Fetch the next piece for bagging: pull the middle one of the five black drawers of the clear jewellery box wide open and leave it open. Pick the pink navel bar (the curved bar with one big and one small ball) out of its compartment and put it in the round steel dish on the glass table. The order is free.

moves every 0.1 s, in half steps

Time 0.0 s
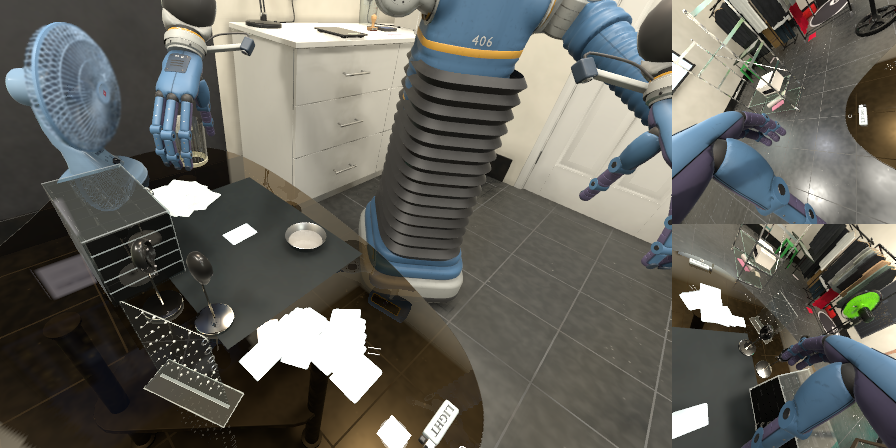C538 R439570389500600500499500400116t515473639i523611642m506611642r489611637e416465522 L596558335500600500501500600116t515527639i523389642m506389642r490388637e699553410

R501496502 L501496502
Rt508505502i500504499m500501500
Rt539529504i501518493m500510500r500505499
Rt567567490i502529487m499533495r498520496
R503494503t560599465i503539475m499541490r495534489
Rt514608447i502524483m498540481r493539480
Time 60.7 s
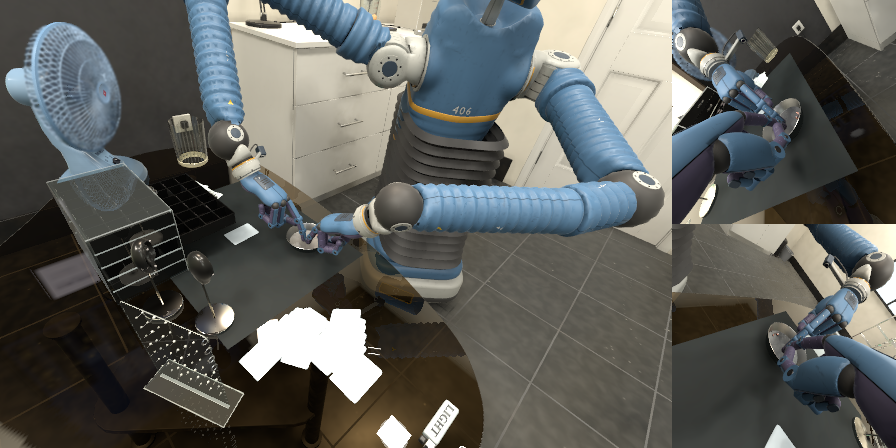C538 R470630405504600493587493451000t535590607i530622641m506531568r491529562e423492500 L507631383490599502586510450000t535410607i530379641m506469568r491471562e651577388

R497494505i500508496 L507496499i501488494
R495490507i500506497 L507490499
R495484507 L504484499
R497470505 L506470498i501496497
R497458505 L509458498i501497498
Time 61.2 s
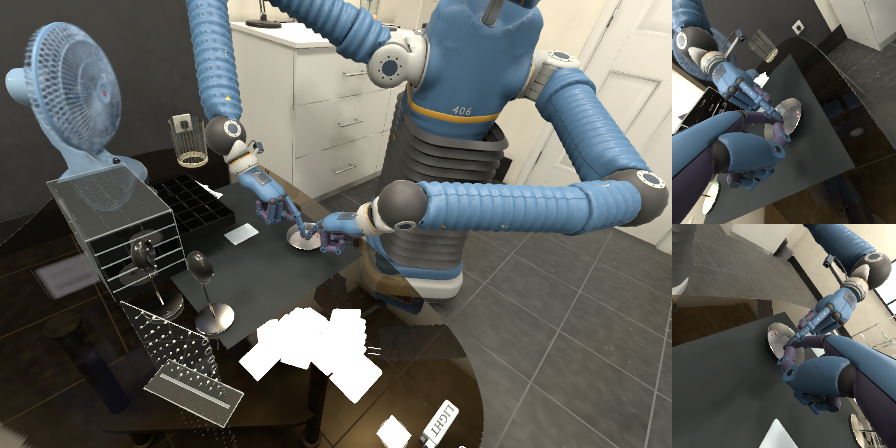C538 R468627406504600493587493451000t535590607i530627638m506531568r491529562e424489502 L509628382490599502586510450000t535410607i530370637m506469568r491471562e653575388

R493442511i500502499 L515442496i501502501e505470493
R490432513i499493503 L520432496i500510504
R488426517i499490504 L523424497i499512505
R488426520i500492504 L526426497i499508504
R490434519 L526436494e515470493
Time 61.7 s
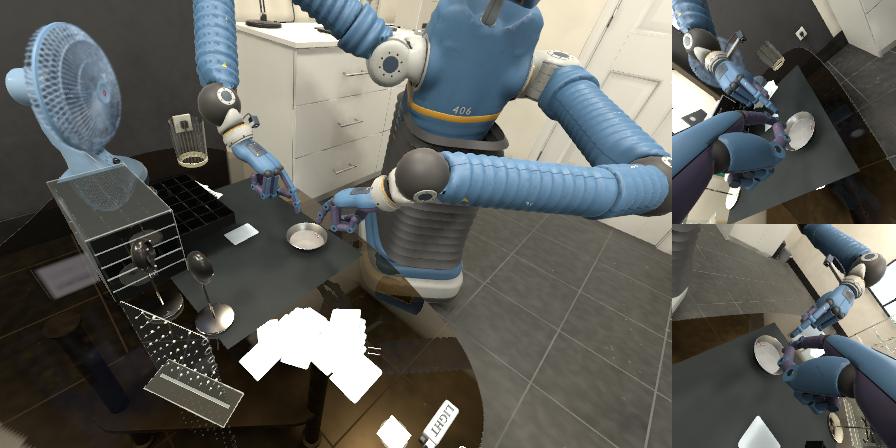C538 R465611409504600493587493451000t535590607i529620641m506531568r491529562e430477511 L513612381490599502586510450000t535410607i530380641m506469568r491471562e658567386

R490444516 L523444497
R493462514i500499500 L517462499
R496474508 L512474498
R501484504 L506484501
hold
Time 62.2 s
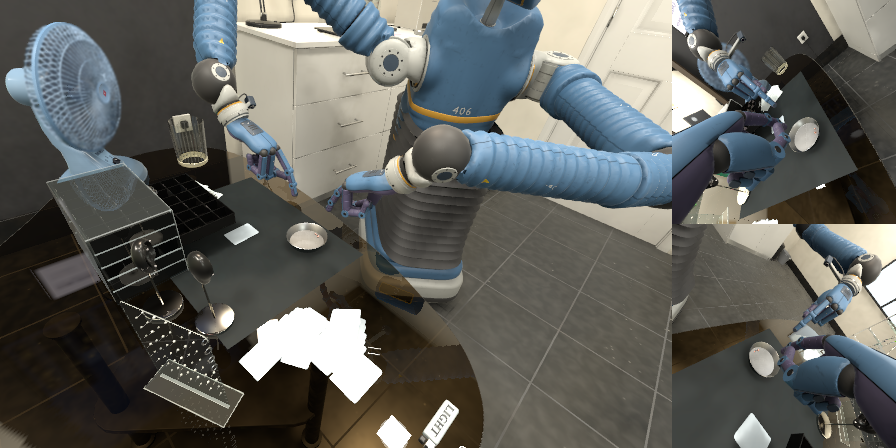C538 R464602412504600493587493451000t535590607i530618642m506531568r491529562e434471517 L517603380490599502586510450000t535410607i530381642m506469568r491471562e661562385

R501496502
hold
R501496502
hold
hold
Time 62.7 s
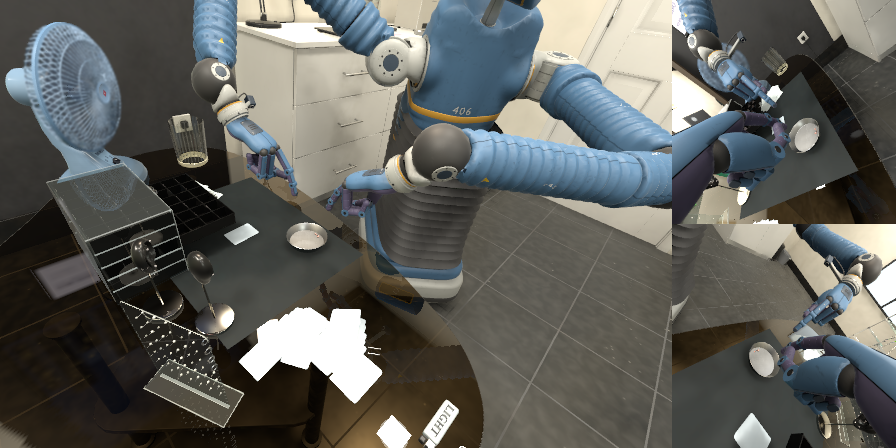C538 R464602412504600494587493451000t535590607i530618642m506531568r491529562e434471517 L517603381490599502586510450000t535410607i530381642m506469568r491471562e661562385

hold
hold
hold
hold
hold
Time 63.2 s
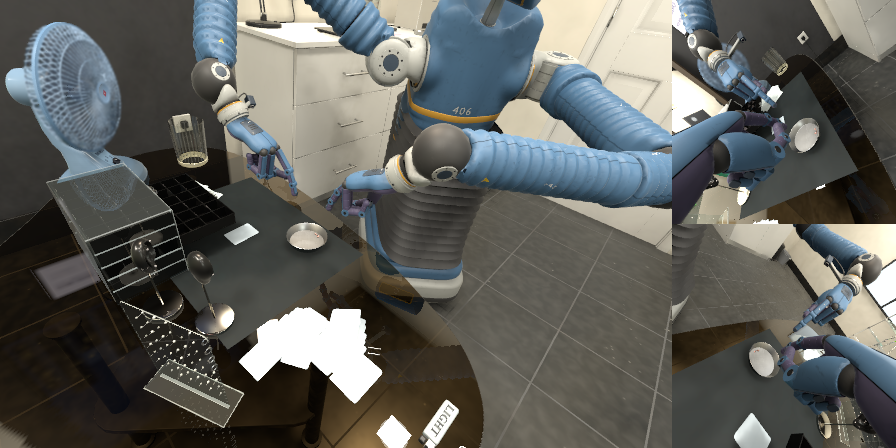C538 R464602412504600494587493451000t535590607i530618642m506531568r491529562e434471517 L517603381490599502586510450000t535410607i530381642m506469568r491471562e661562385

done
